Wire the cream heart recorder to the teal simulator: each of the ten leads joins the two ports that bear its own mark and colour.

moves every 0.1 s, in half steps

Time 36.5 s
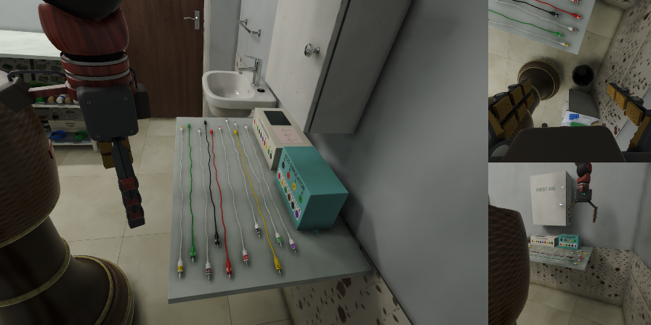C537 R461569319499600500551500414132e396422345

R497496500
B502501500
B509503500
B518507500
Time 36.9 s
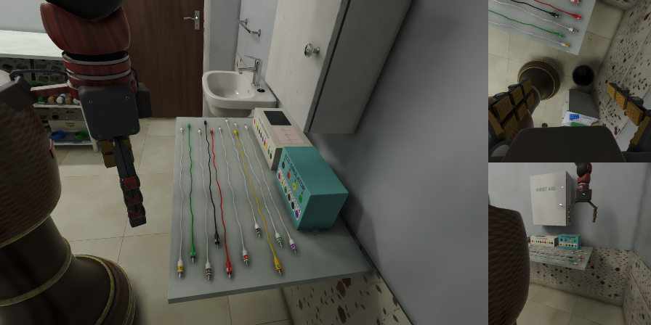C537 R462569320499600500551500414132e397422346

B526510499
B533513499
B538514499
B540516499
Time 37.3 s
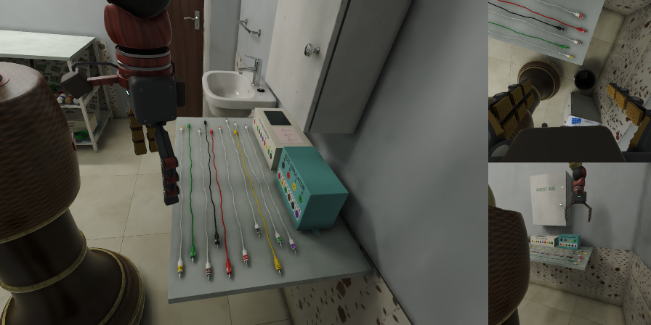C537 R470569330499600500551500414132e405422356

B539515499
R493496498 B536514499
B532512500
B525510500
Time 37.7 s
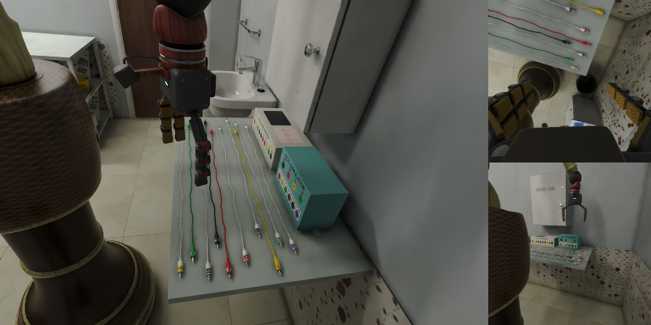C537 R480569343499600500551500414132e414422368

B516506500
hold
hold
hold
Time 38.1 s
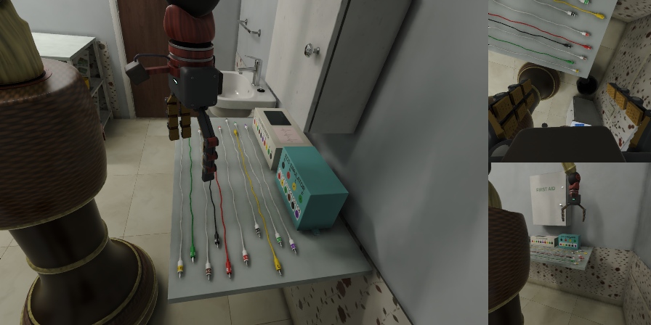C537 R481569345499600500551500414132e417422371

hold
hold
hold
hold
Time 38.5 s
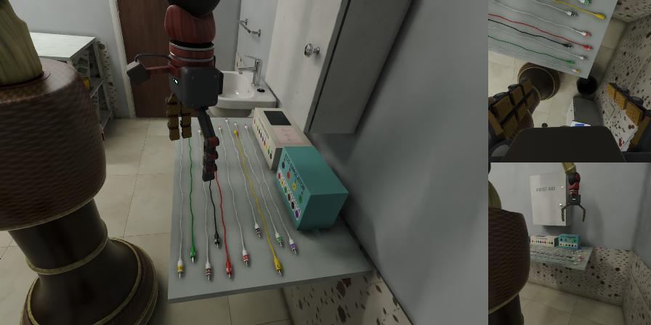C537 R482569345499600500551500414132e417422371

hold
R494498499500502500460
R492512496499518498460
R485532494499536496460
